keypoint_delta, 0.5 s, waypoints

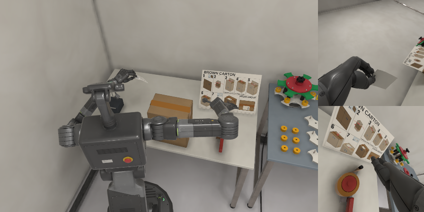R 333 1297 1103, 9 99 -6, 64 -1 77, 29, tips 55 104 74, 27 143 97, 4 153 102, -17 145 97, -40 122 85. L -245 1086 1303, 60 53 60, -51 83 -21, 0, tips 15 -41 124, 23 -54 125, 6 -52 125, -10 -43 56, -22 -42 51. Base. Camera 2228, -5 73 68, 100 7 0

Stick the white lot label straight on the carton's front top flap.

R476456477504501508471500527t501500500i500500500m500500500r500500501l500500501 L561502495530499465532500459t500491496i499505498m500505498r500500500l501501501 B500500500
